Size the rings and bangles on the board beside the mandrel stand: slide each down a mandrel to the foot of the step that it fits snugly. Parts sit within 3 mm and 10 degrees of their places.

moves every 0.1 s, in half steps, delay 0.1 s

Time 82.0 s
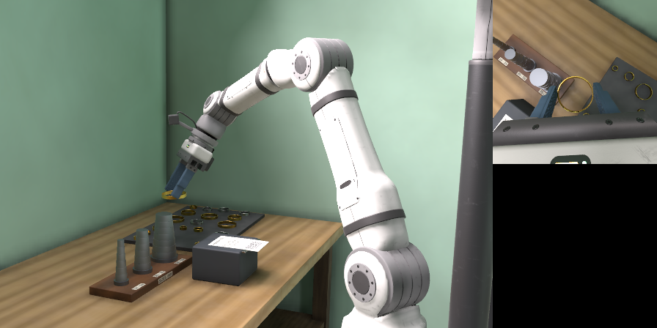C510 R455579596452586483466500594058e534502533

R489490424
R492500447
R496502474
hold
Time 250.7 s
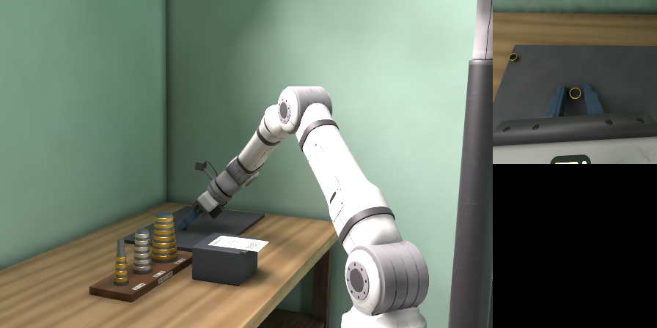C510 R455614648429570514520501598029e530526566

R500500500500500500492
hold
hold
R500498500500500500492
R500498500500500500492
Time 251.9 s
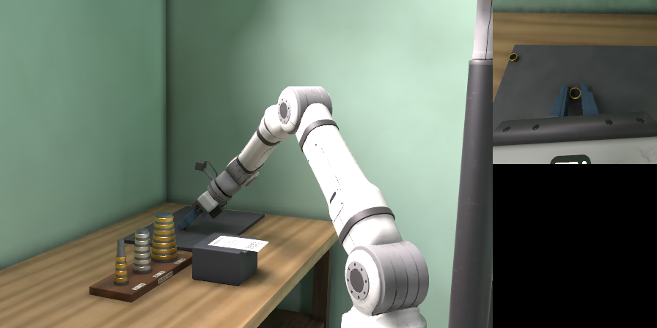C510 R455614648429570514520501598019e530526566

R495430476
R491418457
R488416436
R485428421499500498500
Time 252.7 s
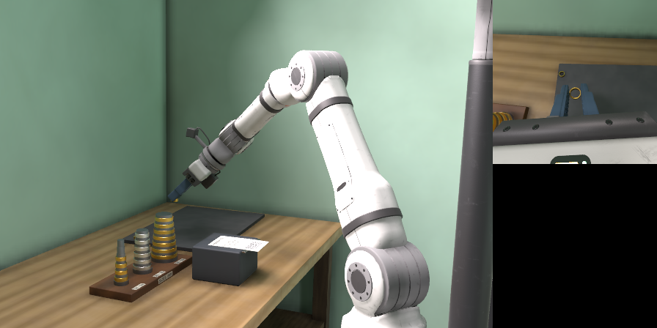C510 R451588625431571514521500598019e534507544

R479474395499498496500
R480478393
R480484393499500496500
R480488393
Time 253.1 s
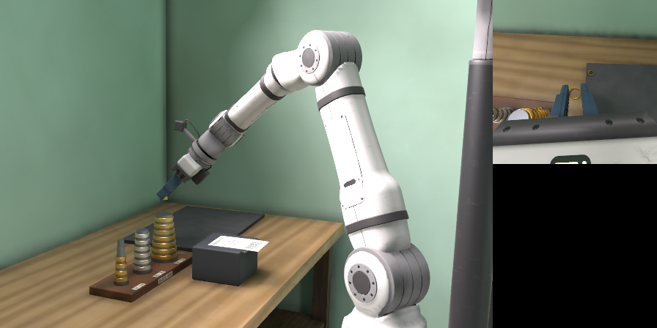C510 R448583606432572514520500598019e537499528

R480492393497500497500
R480494391497500495500
R480496391
R478500390499498498500
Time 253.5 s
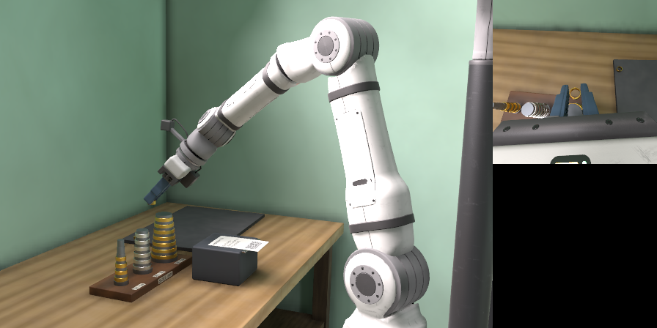C510 R444581581435575513521501598019e541494515

R480502393499498498500
R480504393
R479506395499500498500
R482510401499500498500
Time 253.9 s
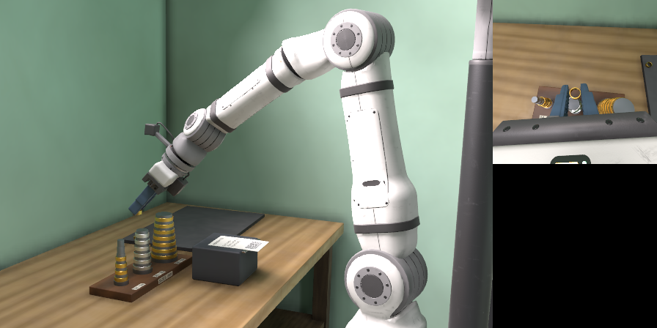C510 R440581558436576513520500598019e546492505

R485508423
R490506446
R494502474
R498500491
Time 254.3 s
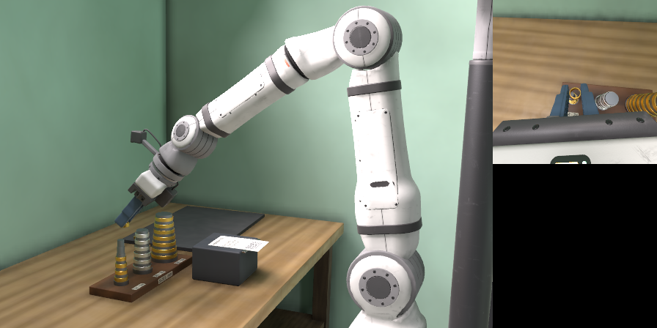C510 R437583542437577513520500598019e548492501

hold
hold
R496518501
R492536500
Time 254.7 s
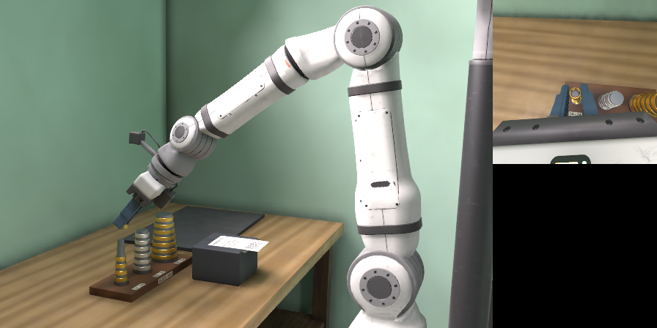C510 R437583540437577513520500598019e548492501

R492544500
R498536500
R500524500
R500514500
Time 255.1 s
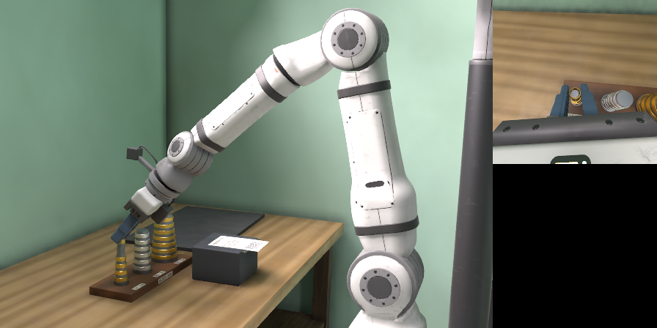C510 R436592540437577513520501598019e543493503

R500508498501500502500
R502508499501500506500
R502508499500498508500
R500510500502498511500
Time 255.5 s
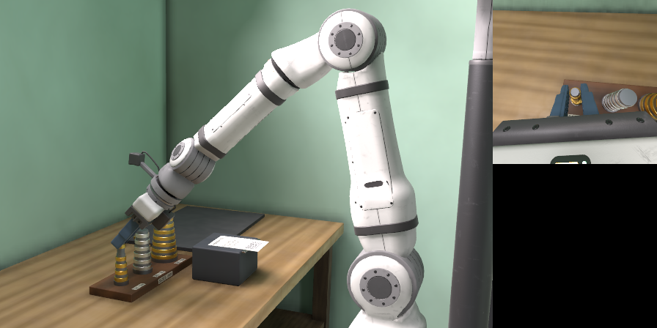C510 R436593540435575513520501598019e542493503

R500512500502500509500
R500512500502502509500
R500506500503500507500
hold
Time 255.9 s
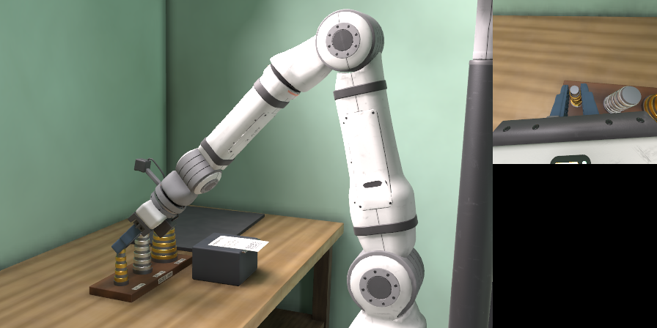C510 R436596540430570514520501598019e541493504

hold
R500500500
hold
hold
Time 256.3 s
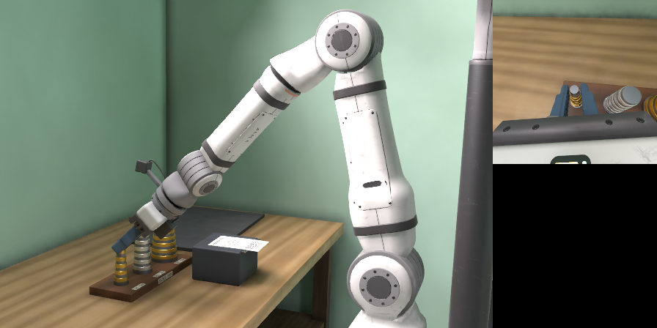C510 R436596540429569514520501598019e541493504

R500500500500500500510
R500500500500500500507
hold
hold
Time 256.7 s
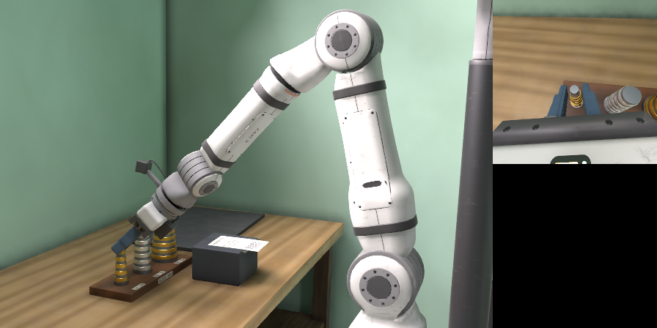C510 R436596540429569514520501598026e541493504

R500498500
R500484500
R500466500
R499452512
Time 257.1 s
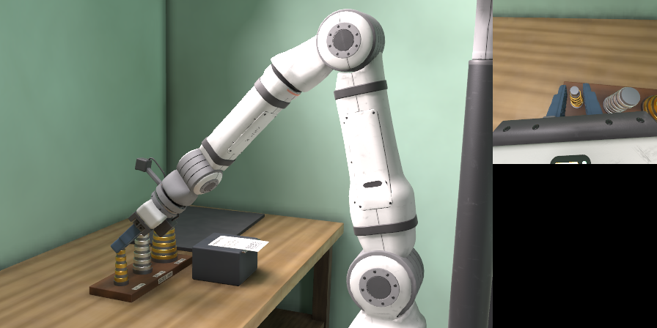C510 R436594540429569514520501598026e542493504

R499446533
R498450553
R497466577
R494484597
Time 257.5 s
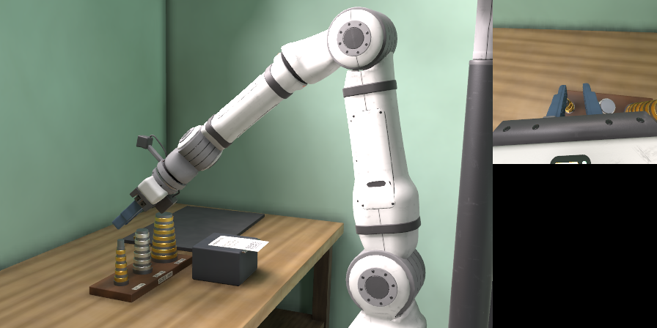C510 R435583547429569514520501598026e546492503

R492498607
R492506607
R494512607
R494518607500502500500
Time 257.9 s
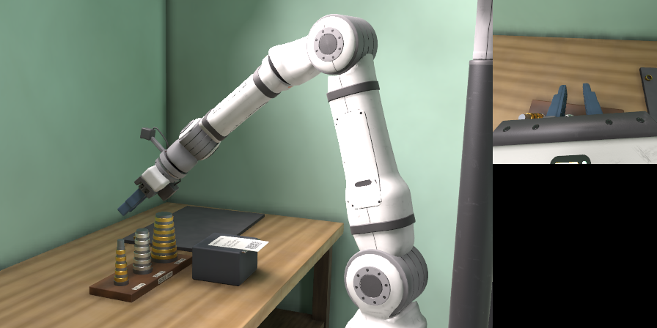C510 R433583569429570513519501598026e539494511

R492522605
R493526603
R493532601
R493536601502502500500
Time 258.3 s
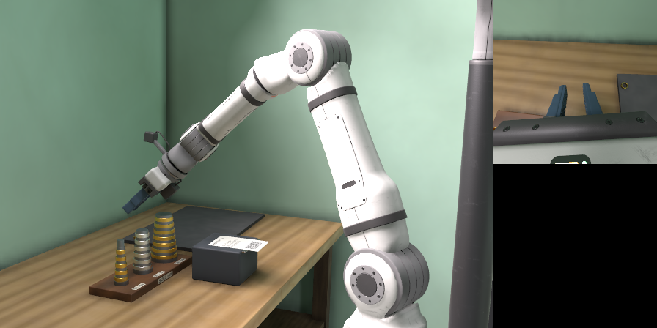C510 R431588591430570513520501598026e531500525

R494540599
R494546595
R494550589
R494548579
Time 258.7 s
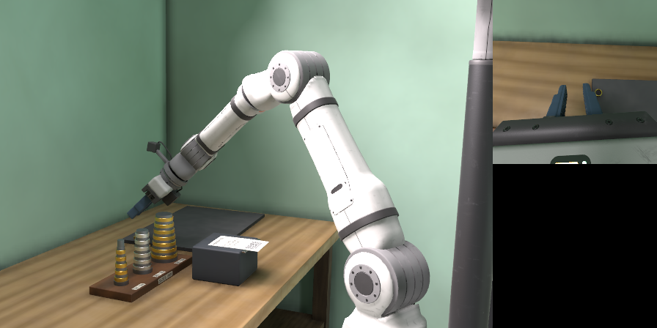C510 R430596609430570514520501598026e524509540

R497540559
R500526537
R498512516
hold
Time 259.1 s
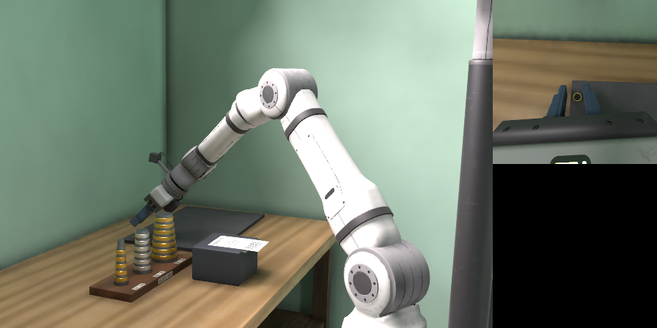C510 R429605623430570514521501598026e519517550

hold
hold
hold
R500518500
R498536500
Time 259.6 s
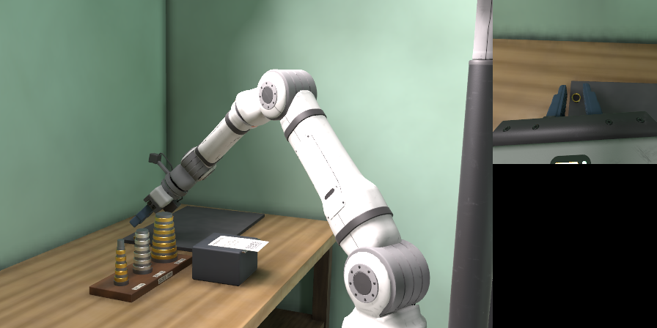C510 R428605623429569515521501598026e519518550

R498544500
R500536500
R500520500
R500508500
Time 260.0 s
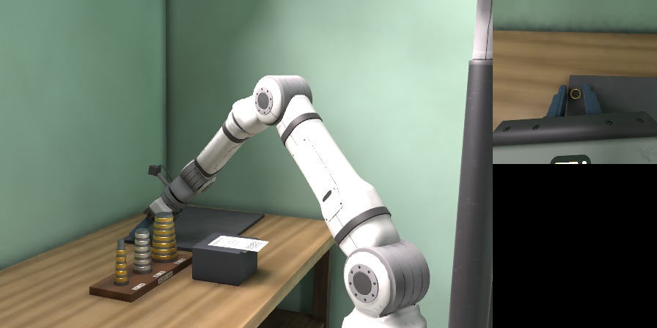C510 R428613623430569514521501598026e517521553

hold
R500500500500500500492
R500498500
hold
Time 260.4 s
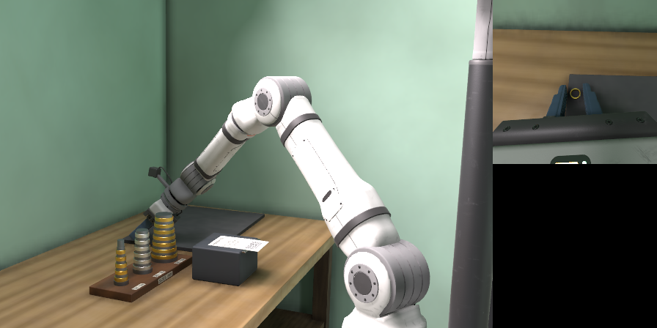C510 R428614623429569515521501598026e517521553

R502498500500500500492
R500500500500500500492
R500500500
R500500500500500500493
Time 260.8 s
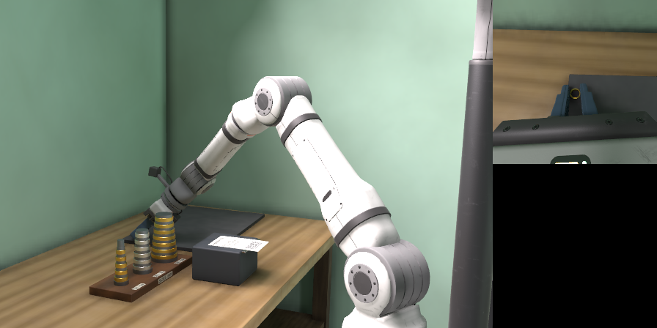C510 R428614623429569515521500598017e517521553

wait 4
R501482496
R501464488
R503442468
R504432446
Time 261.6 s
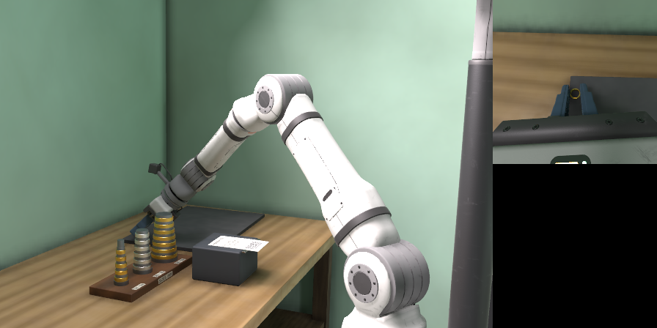C510 R428610622429569515521501598017e518519551

R506432428499500498500
R507440417499500496500
R506450411499500496500
R507454407499498496500
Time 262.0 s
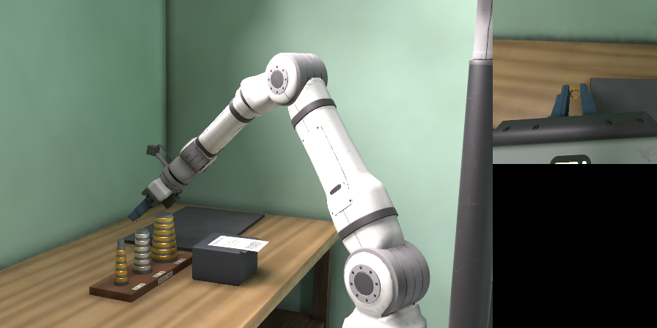C510 R430597608430570515521501598017e523508539

R508460403499498496500
R508466403499500496500
R508470401497500495500
R509472399497498495500
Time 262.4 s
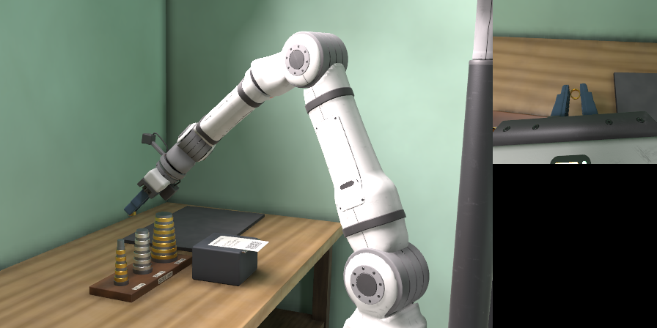C510 R432589588433572514521500598017e530500524

R509478399499498496500
R509482397499500496500
R507488397497500495500
R507490397
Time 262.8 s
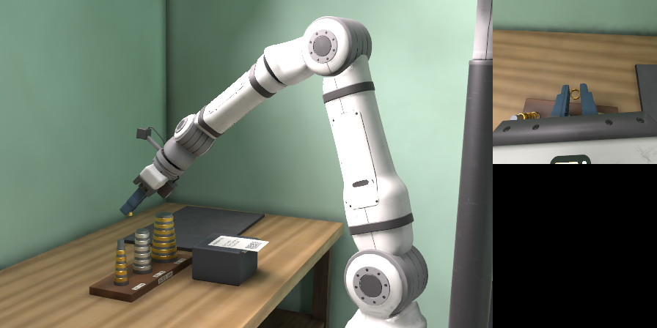C510 R434584567435575514521500598017e538495512

R506496401499498496500
R507500407
R506502428
R505504450
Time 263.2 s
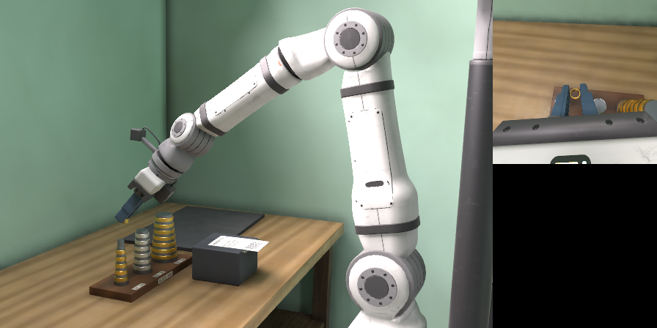C510 R436583547437576513520500598017e546492503

R501502476498500500500
hold
hold
hold
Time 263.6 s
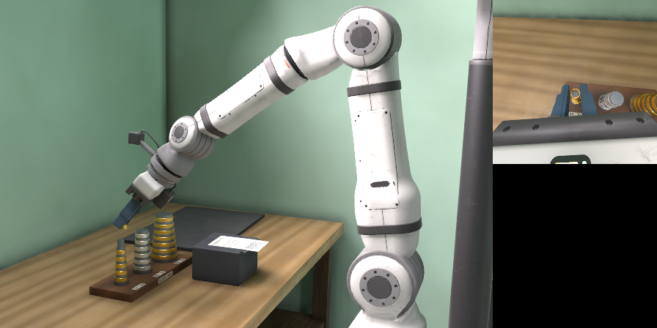C510 R437583540437577513520501598017e548492501

R496510499
R492520498
R494526499
R498522501
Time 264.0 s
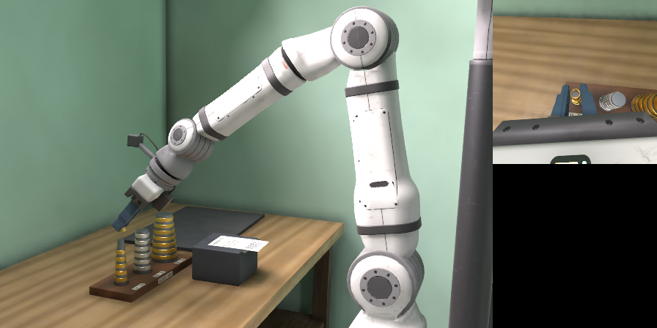C510 R436585540437577513520501598017e546492502

R500516500
R500512500
R500508498501500502500
R502506499501500506500
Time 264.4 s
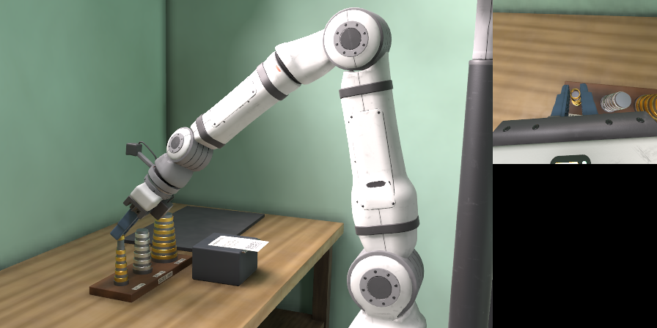C510 R436589540437577513520501598017e544492503

R502510499502498511500
R500514500502500511500
R500512498502500509500
R500510500502500509500
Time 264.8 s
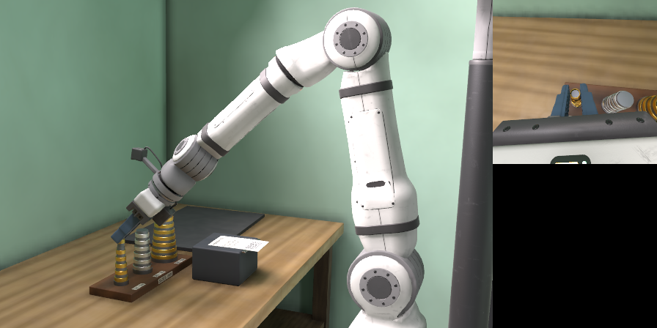C510 R436591540432572513520501598017e544492503

R500508500
hold
R500500500
hold
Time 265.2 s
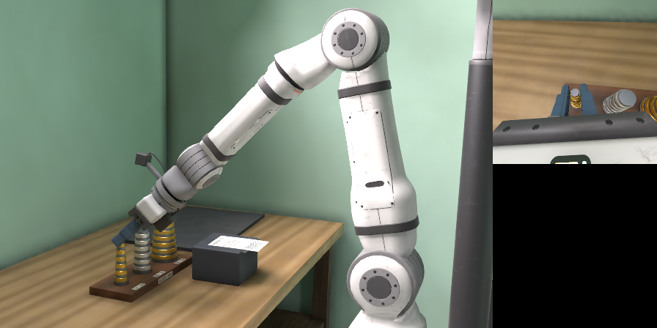C510 R436592540429569514520501598017e544492503

R500500500500500500510
R500500500500500500508
hold
hold
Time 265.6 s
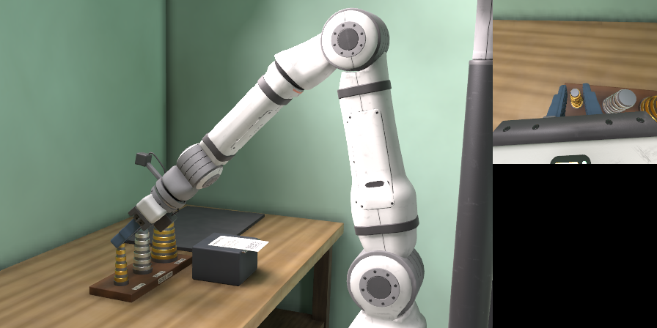C510 R436592540429569514520501598025e544493503

R500496500
R500482498
R502464499500500498500
R509456496499500496500
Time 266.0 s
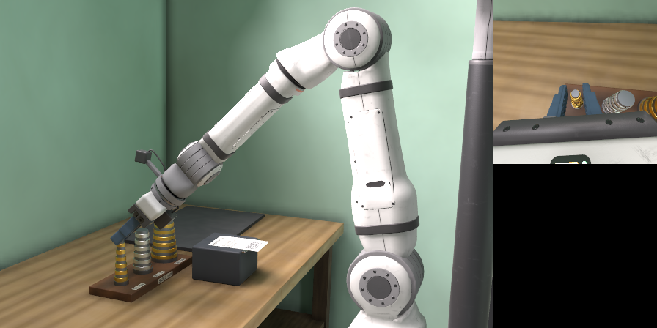C510 R436590539429569514520501598025e544492503

R515456497499500496500
R517460496497500493500
R519460496498500491540
R535452492496500489540
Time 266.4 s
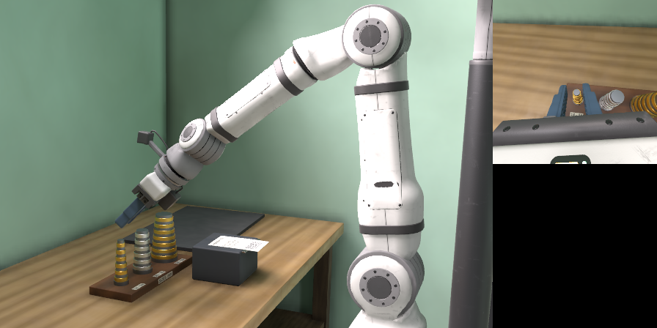C510 R439581539433573513520501598025e551491500

R558440489495500485540
R571436486496500481540
R571442486498502481540
R556454488497502487540
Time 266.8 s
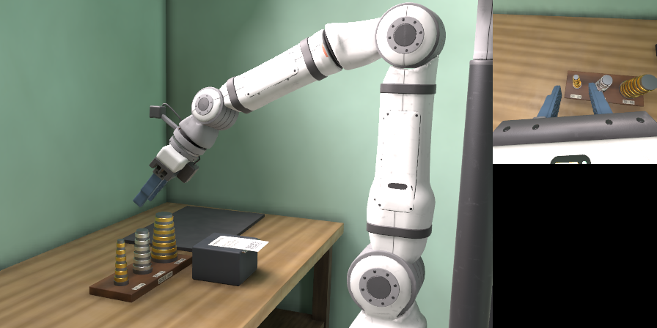C510 R451569536441580511520501598048e564491494

R541464493498500491540
R519482496499498496540
R507494497500500498539
hold
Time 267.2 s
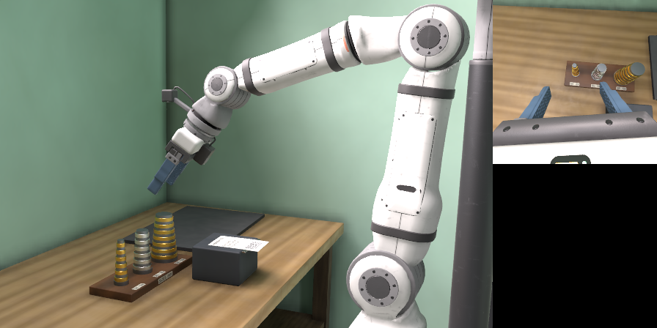C510 R458563535445583511520500598084e572492490

hold
hold
hold
hold
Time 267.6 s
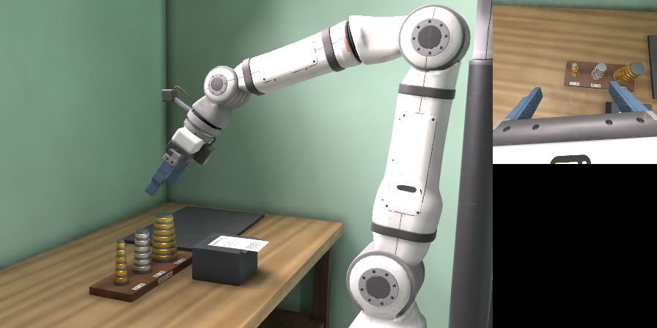C510 R458563535446583511521500598110e572492490

hold
hold
hold
hold
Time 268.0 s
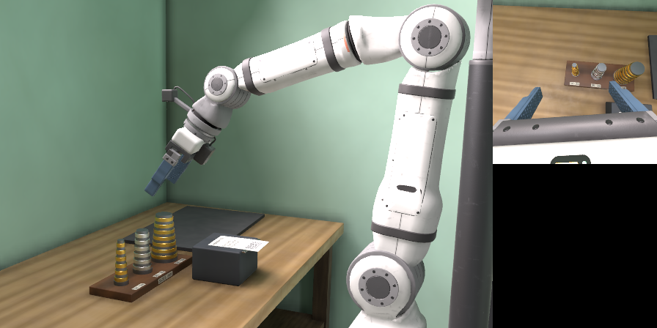C510 R458563535446583511521500598110e572492490

hold
hold
hold
hold
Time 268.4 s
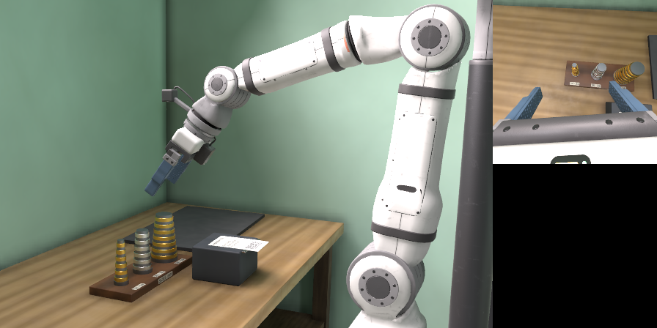C510 R458563535446583511521500598110e572492490

done
